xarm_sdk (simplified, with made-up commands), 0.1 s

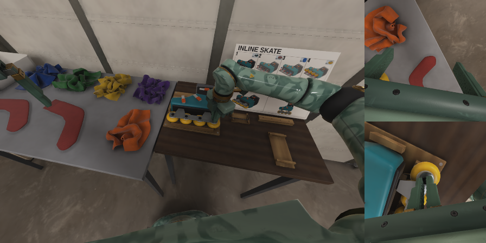R 483 -207 880, 0 -1 -100, -95 -31 0, 6. L 398 320 1108, 0 0 -100, -45 89 0, 110. Base. Camera 160 -12 1316, 60 -10 -80, -16 -99 0
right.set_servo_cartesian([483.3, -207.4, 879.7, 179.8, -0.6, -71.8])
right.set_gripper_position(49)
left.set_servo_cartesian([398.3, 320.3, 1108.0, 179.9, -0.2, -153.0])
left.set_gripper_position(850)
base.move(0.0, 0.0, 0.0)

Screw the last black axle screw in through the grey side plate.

right.set_servo_cartesian([482.8, -207.1, 878.4, 180.2, -0.7, -101.8])
right.set_gripper_position(3)
left.set_servo_cartesian([398.1, 320.3, 1108.1, 179.9, -0.2, -153.0])
base.move(-0.1, 0.1, 0.0)
